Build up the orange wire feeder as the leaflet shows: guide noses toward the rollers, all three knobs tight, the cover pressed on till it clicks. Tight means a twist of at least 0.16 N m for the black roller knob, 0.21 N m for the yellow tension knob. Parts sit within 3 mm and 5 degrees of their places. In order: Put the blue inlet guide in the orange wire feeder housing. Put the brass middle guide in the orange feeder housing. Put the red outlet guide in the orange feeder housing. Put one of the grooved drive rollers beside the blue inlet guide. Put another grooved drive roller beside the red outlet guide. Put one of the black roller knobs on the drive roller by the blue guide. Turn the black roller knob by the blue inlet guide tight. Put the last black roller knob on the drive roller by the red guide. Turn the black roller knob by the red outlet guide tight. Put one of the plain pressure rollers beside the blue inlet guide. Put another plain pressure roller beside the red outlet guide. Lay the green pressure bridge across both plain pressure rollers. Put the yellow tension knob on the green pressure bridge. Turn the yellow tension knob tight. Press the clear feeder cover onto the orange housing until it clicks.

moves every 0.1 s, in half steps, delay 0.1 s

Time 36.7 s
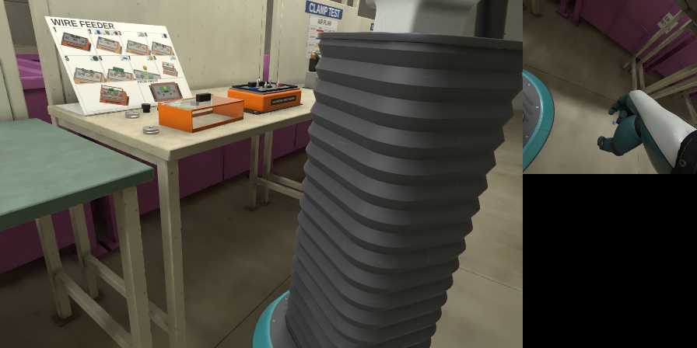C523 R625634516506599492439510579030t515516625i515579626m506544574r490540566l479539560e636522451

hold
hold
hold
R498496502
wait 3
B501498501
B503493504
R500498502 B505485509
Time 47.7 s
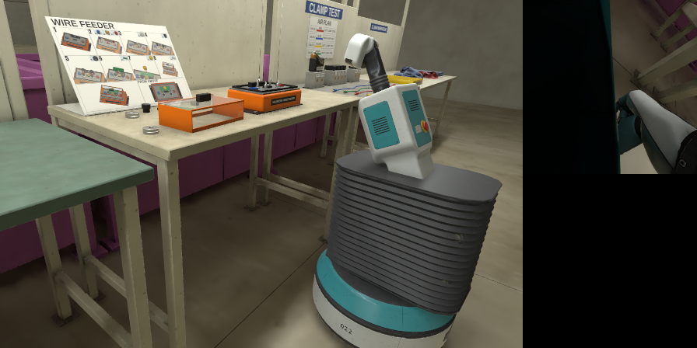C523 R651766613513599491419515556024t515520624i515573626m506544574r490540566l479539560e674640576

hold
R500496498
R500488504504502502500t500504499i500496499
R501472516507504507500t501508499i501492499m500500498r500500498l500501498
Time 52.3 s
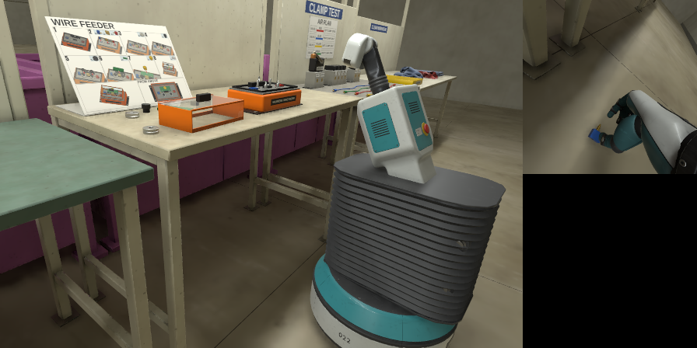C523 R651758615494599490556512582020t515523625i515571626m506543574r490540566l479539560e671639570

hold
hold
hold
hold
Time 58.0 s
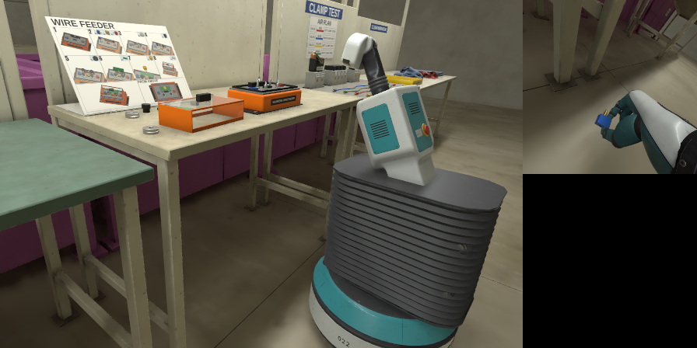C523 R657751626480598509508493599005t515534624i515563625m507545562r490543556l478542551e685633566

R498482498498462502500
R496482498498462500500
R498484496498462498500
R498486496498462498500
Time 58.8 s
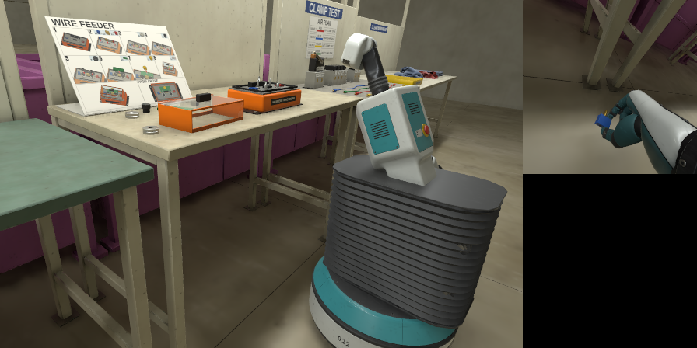C523 R656746625480598496460496592005t515534624i515563625m507545562r490543556l478542551e691629570

R495484494498470496500
R497484494499464494500
R497482494499462494500
R495480490498462496500
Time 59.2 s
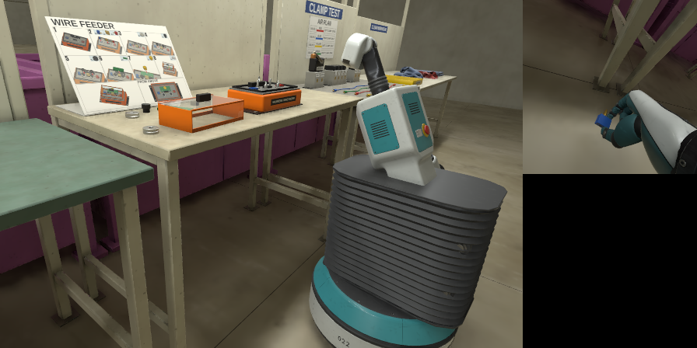C523 R656744623485598490440499580005t515534624i515563625m507545562r490543556l478542551e693628571

R493478485499462494500
R493476483499464492500
R494472479499464490500
R494464475499468488500
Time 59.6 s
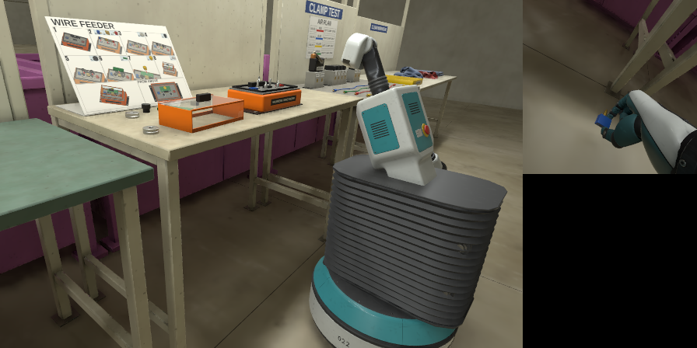C523 R655739620495599486419504559005t515534624i515563625m507545562r490543556l478542551e696625571

R492454477503478486500
R488446477505484484500
R483444483509490485500
R481444490511496489500
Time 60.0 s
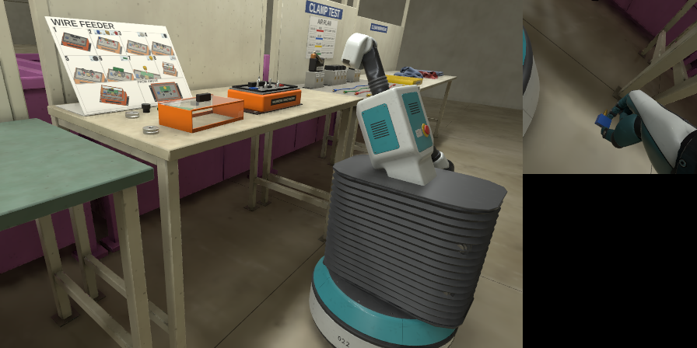C523 R653731616506599488413511548005t515534624i515563625m507545562r490543556l478542551e701621563

R484456497510500495500
R492476499
hold
hold
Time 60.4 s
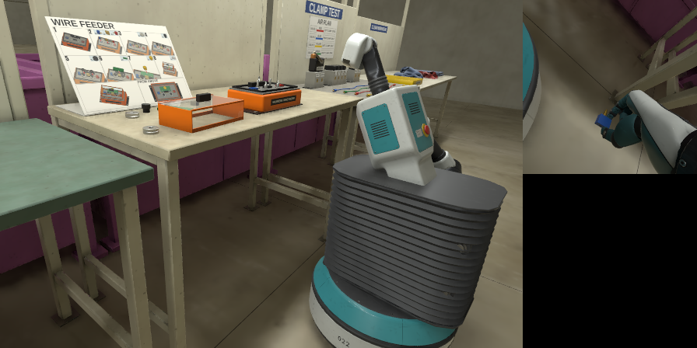C523 R651724615510599494413512549005t515534624i515563625m507545562r490543556l478542551e703619560

hold
hold
hold
R502496498
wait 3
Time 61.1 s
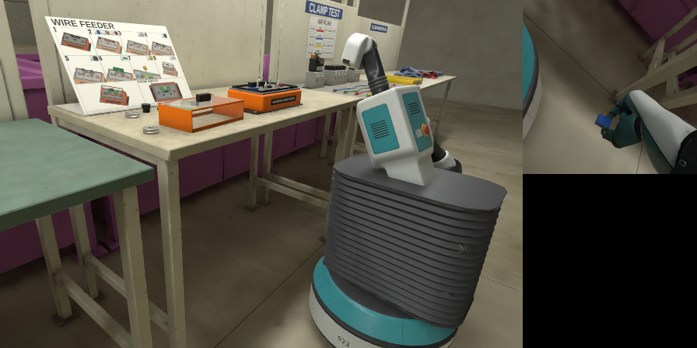C523 R651724615510599494413512549005t515534624i515563625m507545562r490543556l478542551e703619560

R500496500
R498490502e498496500
R498482502e496490498
R496474502e496484496
R498468500e496478496
R500462500e496472496
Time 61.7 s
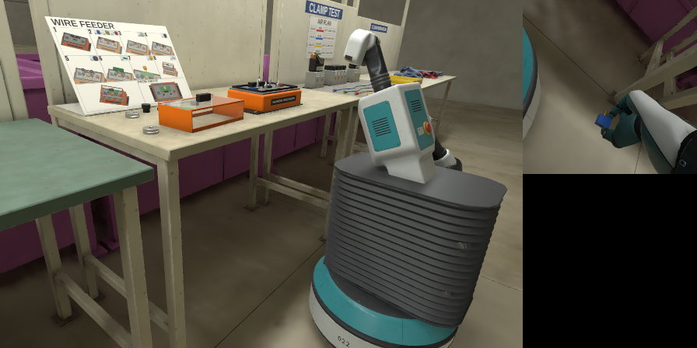C523 R650720616510599494413511549005t515534624i515563625m507545562r490543556l478542551e702616559

R500456500502500500500e495466494
R500452500e497462494
R498446500e501458494
R500446500e500458496
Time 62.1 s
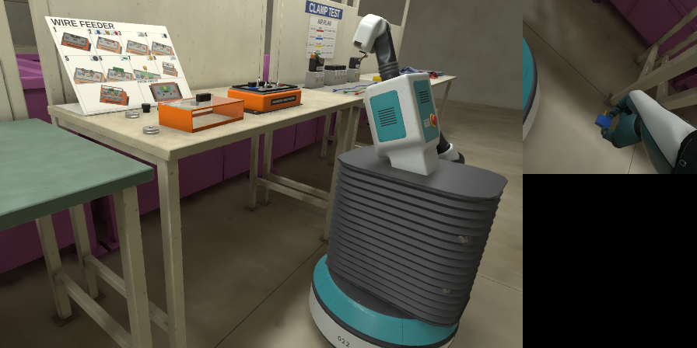C523 R650710616509599495413511549005t515534624i515563625m507545562r490543556l478542551e702608558

R500448498e498458496
R500450498e496460496
R498454500e494462495
R500454500e494462497
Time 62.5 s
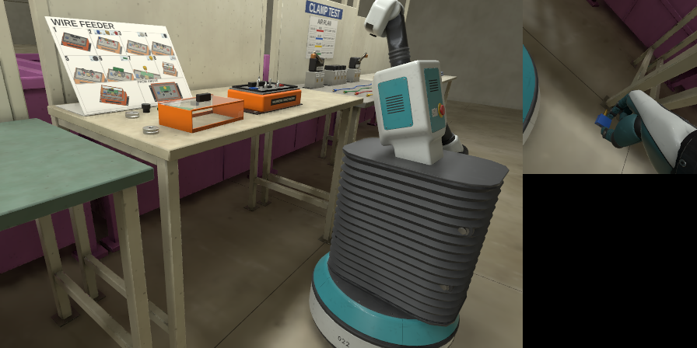C523 R650701616509599495413511549005t515534624i515563625m507545562r490543556l478542551e702599557

R500456500e496460496
R500456498e496460496
R500456498e496460496
R500456498e496460496
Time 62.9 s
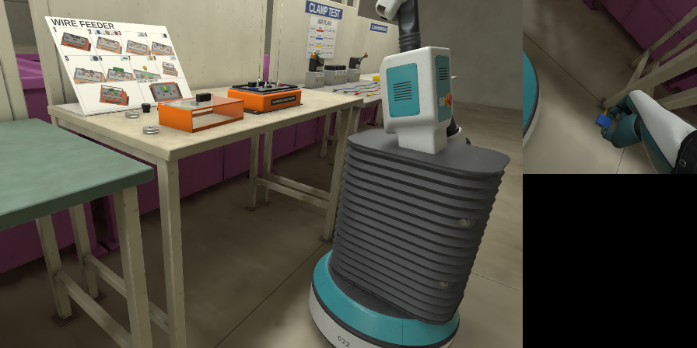C523 R650692616509599495413511549005t515534624i515563625m507545562r490543556l478542551e701591556

R500452498e498460498
R500454498e498460498
R500456500e496462498
R500458500e496462498
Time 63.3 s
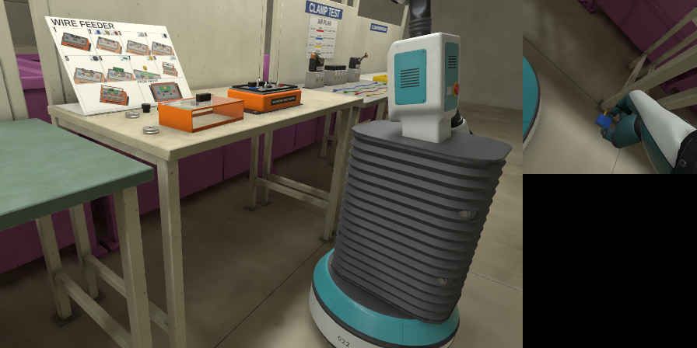C523 R650682616509599495413511549005t515534624i515563625m507545562r490543556l478542551e700583555

R500456500e496460498
R500456498e496460498
R500458498e496460498
R500454496e500460498
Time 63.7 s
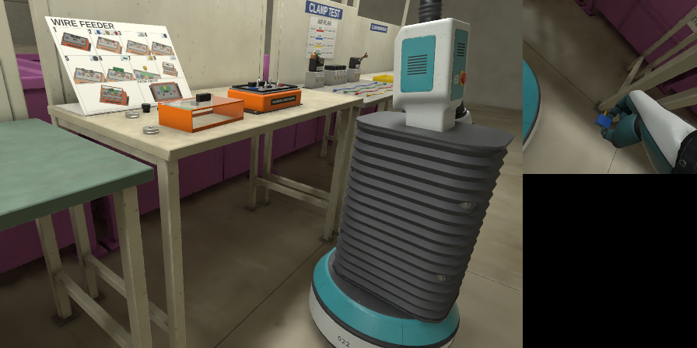C523 R650674616509599495413511549005t515534624i515563625m507545562r490543556l478542551e700574554

R500456498e498460498
R500456498e498460498
R500456500e498460500
R500456498e498460500
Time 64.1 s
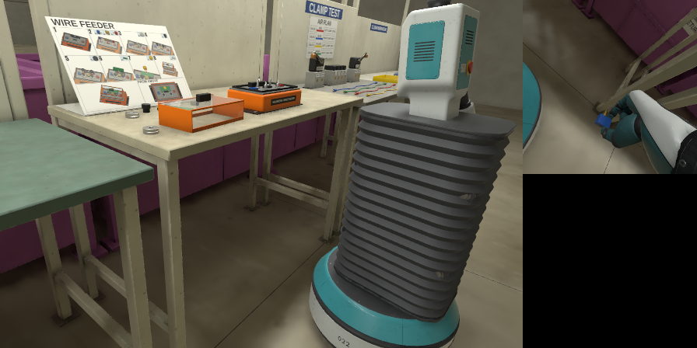C523 R650665616509599495413511549005t515534624i515563625m507545562r490543556l478542551e700566553

R500458498e498460500
R500454498e500460500
R500454498e500460500
R500458498e498460500
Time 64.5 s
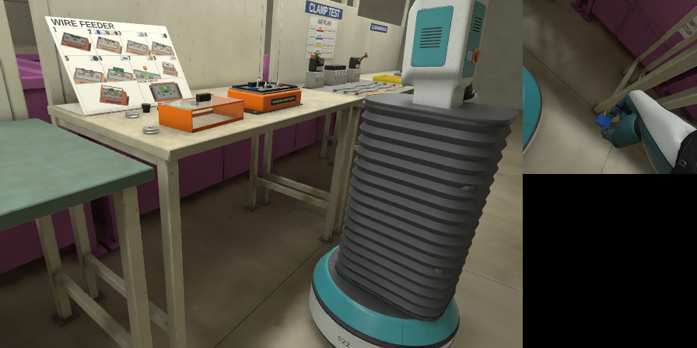C523 R651657616509599495413511549005t515534624i515563625m507545562r490543556l478542551e699557553

R500458498e496460500
R498456500e498458502
R498454500e498458502
R500454498e500458500
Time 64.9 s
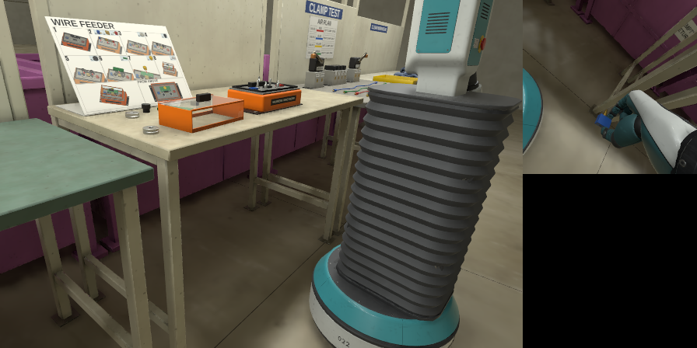C523 R651649616509599495413511549005t515534624i515563625m507545562r490543556l478542551e699549552

R500454498e500458500
R500456498498500498500e498458502
R498456498e498458502
R498454500e500458502
